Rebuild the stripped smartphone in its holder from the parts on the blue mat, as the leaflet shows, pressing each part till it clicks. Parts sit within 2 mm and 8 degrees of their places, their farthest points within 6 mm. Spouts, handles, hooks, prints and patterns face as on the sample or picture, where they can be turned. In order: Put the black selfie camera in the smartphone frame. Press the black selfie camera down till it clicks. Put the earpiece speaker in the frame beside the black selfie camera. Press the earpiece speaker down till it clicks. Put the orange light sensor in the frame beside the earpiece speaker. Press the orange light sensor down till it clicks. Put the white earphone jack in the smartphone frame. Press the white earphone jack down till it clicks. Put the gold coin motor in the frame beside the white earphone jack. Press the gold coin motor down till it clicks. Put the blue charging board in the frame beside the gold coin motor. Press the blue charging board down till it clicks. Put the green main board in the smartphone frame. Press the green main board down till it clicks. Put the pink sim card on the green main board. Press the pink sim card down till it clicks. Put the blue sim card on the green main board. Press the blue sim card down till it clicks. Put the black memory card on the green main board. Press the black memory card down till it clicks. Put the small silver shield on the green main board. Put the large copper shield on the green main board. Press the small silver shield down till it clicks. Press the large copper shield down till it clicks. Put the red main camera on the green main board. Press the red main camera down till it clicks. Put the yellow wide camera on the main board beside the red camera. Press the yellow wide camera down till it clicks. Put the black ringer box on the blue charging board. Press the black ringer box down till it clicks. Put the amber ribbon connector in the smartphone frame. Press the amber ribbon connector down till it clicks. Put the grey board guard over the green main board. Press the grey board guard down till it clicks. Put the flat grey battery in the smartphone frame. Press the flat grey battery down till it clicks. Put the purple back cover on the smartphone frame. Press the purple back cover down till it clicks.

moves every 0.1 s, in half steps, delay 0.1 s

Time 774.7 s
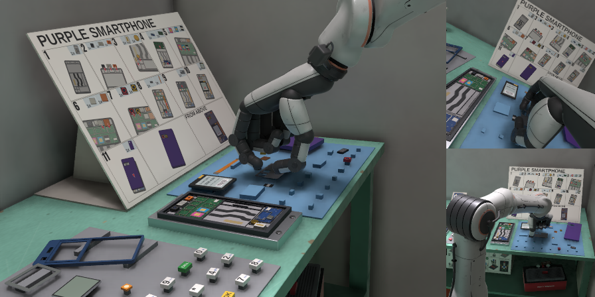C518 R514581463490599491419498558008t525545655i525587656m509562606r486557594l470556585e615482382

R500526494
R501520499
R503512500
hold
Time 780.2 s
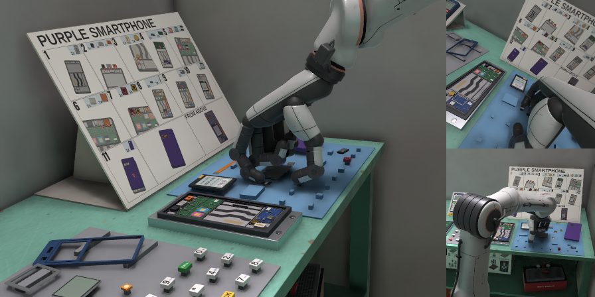C518 R518583459501598480412510547029t523531656i523601658m509562605r486557594l470555585e612484386

hold
hold
R503494497
R504492496t498499503i499502503
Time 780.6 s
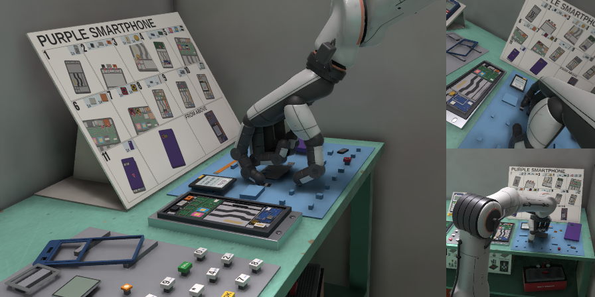C518 R519583459501598480412510547031t523530658i522603661m509562605r486557594l470555585e612483386

Ri499503504
R504496499t499499502
R506494497t500499501i500501501
R507492496t499499503i499502503
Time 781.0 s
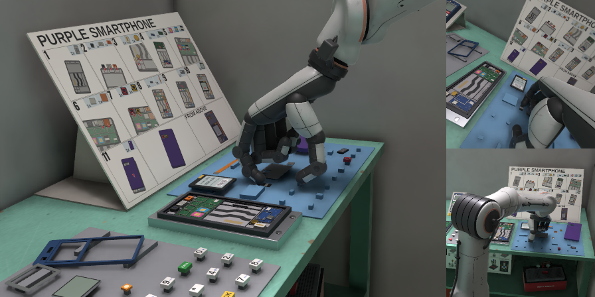C518 R520582459501598480412510547033t521529661i521606665m509562605r486557594l470555585e613483385

Rt500499503i500501502
Rt500498503i500500501
R503496497
R506492497t500499502i500501502
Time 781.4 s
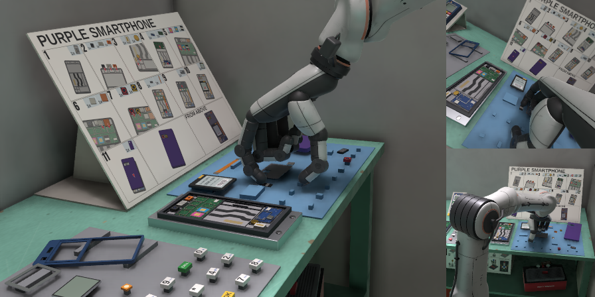C518 R520581458501598480412510547035t521527664i521607666m509562605r486557594l470555585e613483384

R506492497
Rt500499502
Rt500498502
hold
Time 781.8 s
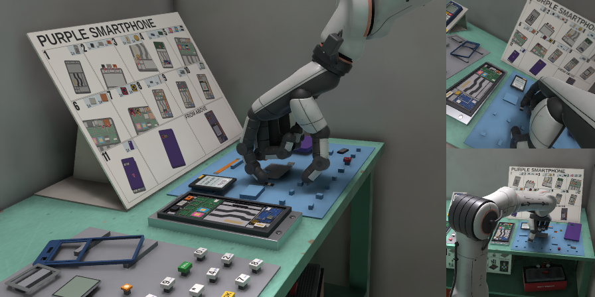C518 R521580458501598480412510547038t521526667i521608669m509562605r486557594l470555585e614483384

hold
R500496500
R500492500t500502496i500497495
R501490499t502509487i502492488
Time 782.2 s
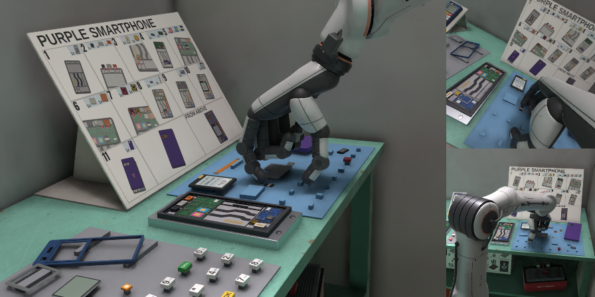C518 R521580458501598480412510547037t521525667i521607667m509562605r486557594l470555585e614483384

R501490499t503512488i503489489
R500490500t502511492i502490494
R499488501t501507498i501491499
R499490501501500501500
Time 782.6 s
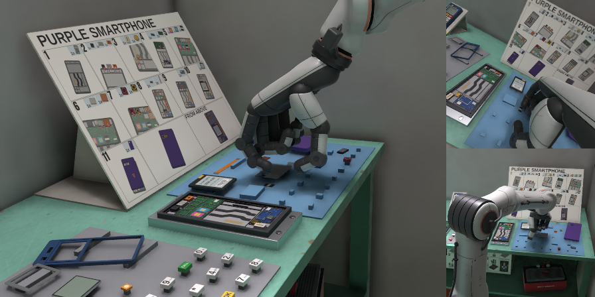C518 R521578458501598480412510547019t524538655i524595657m509562605r486557594l470555585e614483383

R498492504501502501500t501503500i501494500
R497494506503502503500t500503500
R497494506504504504500
R496496504506504503500t500502499
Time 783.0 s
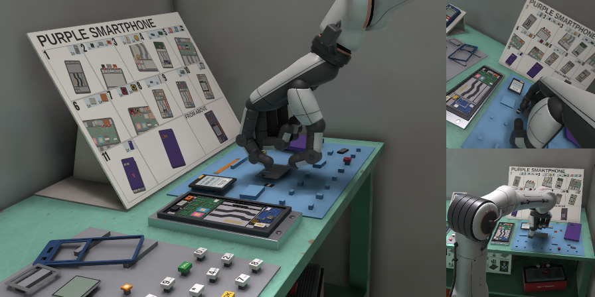C518 R520576459498598482413507549012t524542655i525589657m509561605r486557594l470555585e615483383

R494496506506504503500t500503500
R496498507504504504500t500500499i500497498
R496498507504504504500t501505498i501492497m500500497r500500497l500501497
R494498506504504504500t500500499i500499500m500501500r500499500l501500500
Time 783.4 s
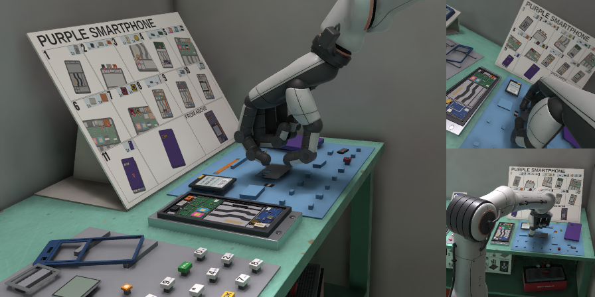C518 R518576461496599486414504551008t524544654i525586656m509561604r486557593l470556584e615482382

R494500506504504504500t500505499i500496499m500500499r500500498l500500499
R497502506504504504500t500499501i499504501m500500502r500500502l500500502
R497502506504504504500l500500501
R496502504504504504500t500498501
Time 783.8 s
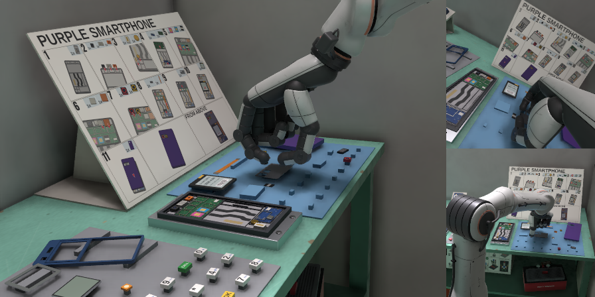C518 R517577463492599489416500554007t525546654i525587656m509561605r486557593l469556584e616482381

R496502504503504503500
R497504503
R499506501501502501500
hold
